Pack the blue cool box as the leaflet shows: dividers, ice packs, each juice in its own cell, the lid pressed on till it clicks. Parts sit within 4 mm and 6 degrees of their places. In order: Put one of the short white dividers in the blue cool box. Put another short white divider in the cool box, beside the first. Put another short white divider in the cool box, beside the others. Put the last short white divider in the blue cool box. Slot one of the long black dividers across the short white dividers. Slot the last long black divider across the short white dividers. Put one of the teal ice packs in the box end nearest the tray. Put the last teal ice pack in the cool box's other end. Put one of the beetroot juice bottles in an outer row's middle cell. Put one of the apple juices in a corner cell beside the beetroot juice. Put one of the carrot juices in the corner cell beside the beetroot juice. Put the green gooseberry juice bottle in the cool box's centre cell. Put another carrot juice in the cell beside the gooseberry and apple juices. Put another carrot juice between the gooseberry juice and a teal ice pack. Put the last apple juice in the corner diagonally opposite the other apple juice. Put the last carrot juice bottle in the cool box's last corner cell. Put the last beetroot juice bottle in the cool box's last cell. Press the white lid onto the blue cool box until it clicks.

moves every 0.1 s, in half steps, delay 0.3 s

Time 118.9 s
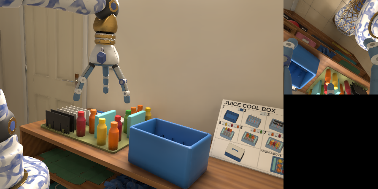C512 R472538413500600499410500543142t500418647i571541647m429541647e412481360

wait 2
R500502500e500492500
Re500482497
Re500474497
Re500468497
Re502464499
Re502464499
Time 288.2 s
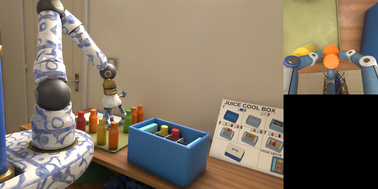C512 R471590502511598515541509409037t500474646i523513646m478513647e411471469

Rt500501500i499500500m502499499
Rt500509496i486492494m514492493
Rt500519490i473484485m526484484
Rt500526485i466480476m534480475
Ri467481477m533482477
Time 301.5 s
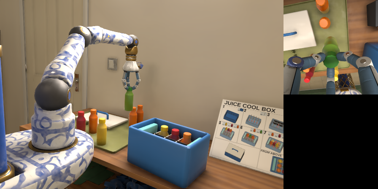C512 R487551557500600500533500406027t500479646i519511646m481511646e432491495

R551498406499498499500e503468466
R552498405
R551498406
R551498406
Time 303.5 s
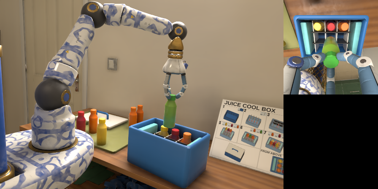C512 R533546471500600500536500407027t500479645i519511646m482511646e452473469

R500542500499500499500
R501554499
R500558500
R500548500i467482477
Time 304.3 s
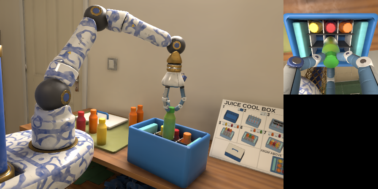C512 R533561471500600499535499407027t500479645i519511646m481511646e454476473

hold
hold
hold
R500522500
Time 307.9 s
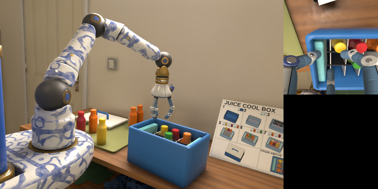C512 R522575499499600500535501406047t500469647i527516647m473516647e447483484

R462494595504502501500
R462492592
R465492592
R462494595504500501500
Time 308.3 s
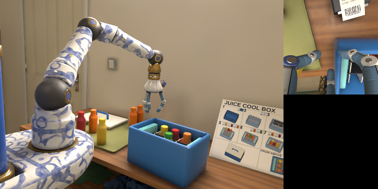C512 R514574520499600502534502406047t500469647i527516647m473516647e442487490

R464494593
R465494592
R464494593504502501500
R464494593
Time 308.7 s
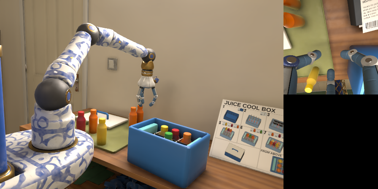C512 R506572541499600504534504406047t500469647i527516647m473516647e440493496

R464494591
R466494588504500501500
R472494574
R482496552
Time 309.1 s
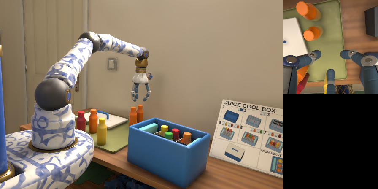C512 R498570562498600505533505406047t500469647i527516647m473516647e442503502

R490498527
hold
hold
hold
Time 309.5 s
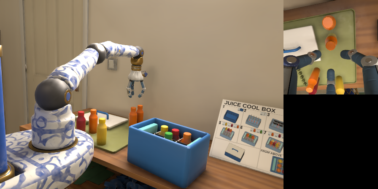C512 R492570576498600505533506406047t500469647i527516647m473516647e448512505

hold
hold
R501520499
R503542500
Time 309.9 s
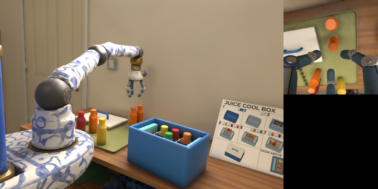C512 R492569576498600506533507406047t500469647i527516647m473516647e448512505

R501554501
R500556500e484518510
R500550500
R500542500t500502500i498499500m502498500
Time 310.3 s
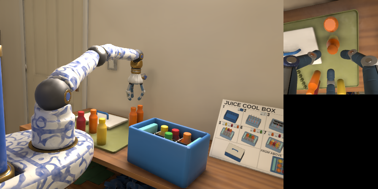C512 R493577577498600506533507406047t500469647i527516647m473516647e447514506

R501534499t500505499i495497499m505497499
R501530499t500502500i498499500m502499500
R500518500
Rt500499500
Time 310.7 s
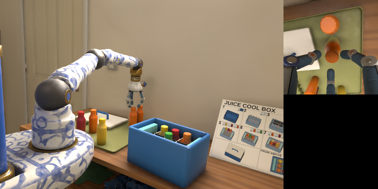C512 R493587576498600506533507406043t500471647i526515646m474515647e445517508

hold
Rt500503500i498499500m503498500
R500500500t500505500i496498500m505497500
Rt500505500i496497500
Rt500505500i496497500m505497500
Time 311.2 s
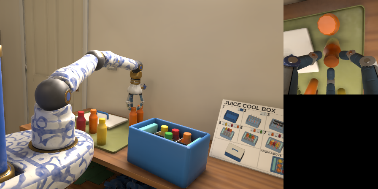C512 R493590576498600506533507406041t500471647i525515646m475514647e445518508

Rt500505500i499499500m505497500
Rt500501499i499499499m502499499
Rt500510495i486492493m514492493
Rt500518491i475486487m523486486
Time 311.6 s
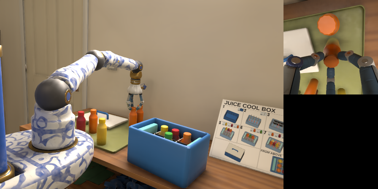C512 R493590576498600506533507406031t500477647i522512647m480512647e445518508

Rt500519491i475486486m524486485
hold
Ri477487487
hold
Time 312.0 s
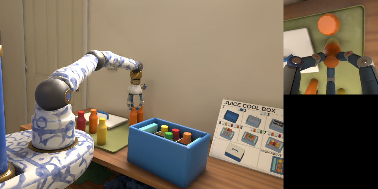C512 R493590576498600506533507406028t500478646i520511646m481510646e445518508

hold
R500476500
R500452500
R500430497504500499500
R500414497506500497500t500520490i475486485m525486484
R499400499506500497500t500522488i472484482m528484481
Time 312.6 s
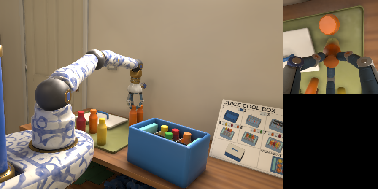C512 R493585577498600506533507406028t500478646i520511646m482510646e445516507

R499394499508500497500t500525486i470482479m531483478
R500394494508500497500t500526486i468481478m532482477
R503398486506500497500t500525486
R514422458504500499500e483452475
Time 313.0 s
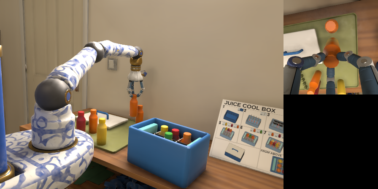C512 R493564577500599512533511406027t500479646i520511646m482511646e444506503

R524452425e465438465
R528474407e467436459
R532490399494498500500e476444456
R532498397e484450459
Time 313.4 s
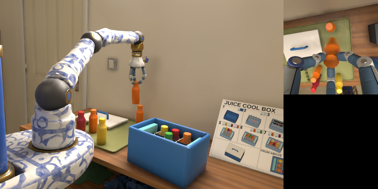C512 R495547567501599516533515407027t500479645i520511646m482511646e441494497

R532500397496500501500
R529498397496500501500
R532498397494498500500
R532498397494498500500
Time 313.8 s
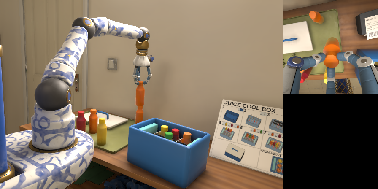C512 R502546545500599515534514407027t500479645i520511646m482511646e436482487

R532498397493500501500
R532500397
R534500398494500500500
R532498397493498501500
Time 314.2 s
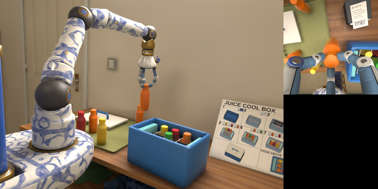C512 R509546522499599512534511407027t500479645i520511646m482511646e437475477

R532496397
R534498398496500501500e514488474
R531498401496500501500
R524498419
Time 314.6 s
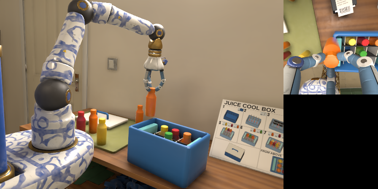C512 R516546499498600509535509407027t500479645i520511646m482511646e440470468

R518498442497500500500
R510498470
R503498492497500500500
hold
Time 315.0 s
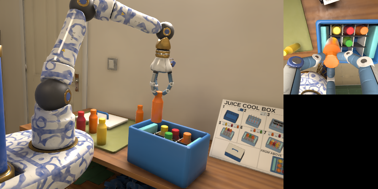C512 R521546481498600507535508407027t500479645i520511646m482511646e443468464

hold
R501520501499500499500
R501544501496500499500
R501556501
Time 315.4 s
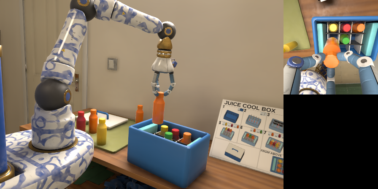C512 R521546480497600506535507407027t500479645i520511646m482511646e443468464

R500558500
R499548499
R499532499
R500526500
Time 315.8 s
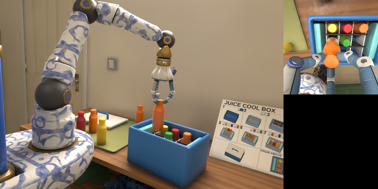C512 R521558480498600504535505407027t500479645i520511646m482511646e445471468

R500522500
R500512500
hold
hold
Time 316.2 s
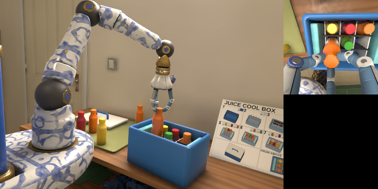C512 R521564480498600504535505406027t500479645i520511646m482511646e447472470

R500522500
R500548500
R500564500
R500570500e520524528
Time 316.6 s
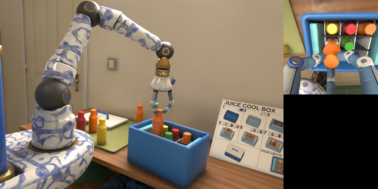C512 R521567480498600504535505407027t500479645i520511646m482511646e448473471

R499562499e518524524
R500546500e516518516
R499532499
R500520500t500519491i475486485m525485484
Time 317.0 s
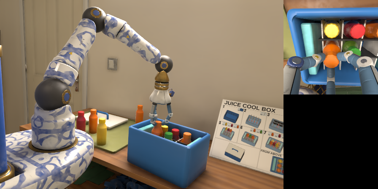C512 R521582480498600504535505407027t500479645i520511646m482511646e452478477

R500510500t500507497i491495496m509494496
Rt500499500i501500500m499500500
Rt500499500i501500500m499501500
Rt500499500i501501500m499501500
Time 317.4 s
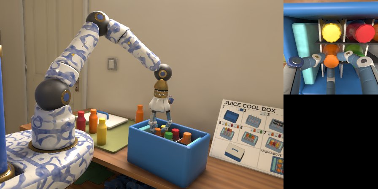C512 R521587480498600504535505407028t500479646i520512646m481511646e454480478

Rt500498500i501501500m499501500
Rt500496500i503502500m495503500
Rt500495500i504502500
Ri502501500
hold
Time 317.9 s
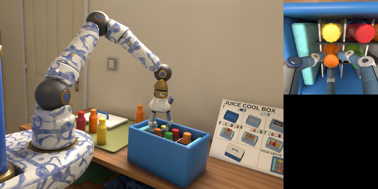C512 R521587480498600504535505407034t500475646i523513646m479512647e454480478

hold
Rt500499501
R500498500
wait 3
R500480500
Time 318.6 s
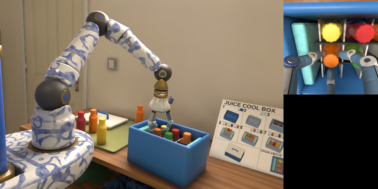C512 R521587480498600504535505407043t500470647i525514646m475515647e454480478

R499460504500498500500t500498500i502501500m498501500
R493452524501494499500
R492454548503490497500
R486470574506486497500
R483486591507482496500
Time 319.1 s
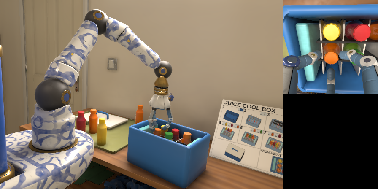C512 R521581481498600505537505407045t500469647i526515646m474515647e451477476

R482494598506482494500
R481494599506482494500
R481494599508480494500
R482494598508480494500
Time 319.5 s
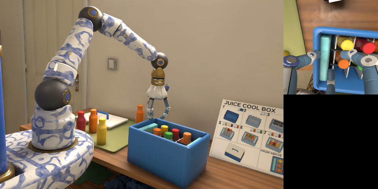C512 R518576498501600508547507412047t500468647i527516646m473516647e446477478

R482492598507480493500
R482492598507482493500e486520528
R482494598507482493500e487524530
R482494598507480493500e493524527
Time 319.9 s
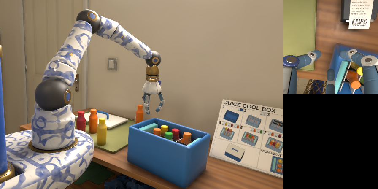C512 R514574520504599513560508421047t500468647i527516646m473516647e443480483

R482494598507480493500e496526527
R482494598508482491500e497530528
R482494598507482490500
R482492598507480490500
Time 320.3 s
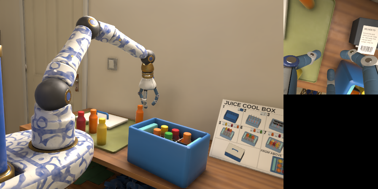C512 R511573543507598518572508431047t500468647i527516646m473516647e441486490

R482492598506480491500
R483494596506482491500
R483494596508482491500
R483494593507482490500
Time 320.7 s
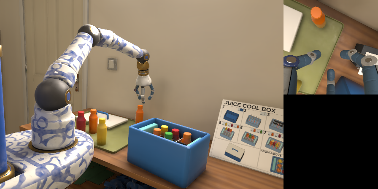C512 R507571565510597523582505442047t500468647i527516646m473516647e442495497

R489494576506486491500
R493496555504490496500
R497498528503494497500
hold
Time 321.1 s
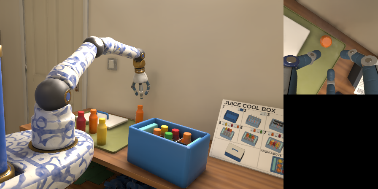C512 R503570586513595527589501454047t500468647i527515646m473516647e447508504

hold
hold
hold
hold
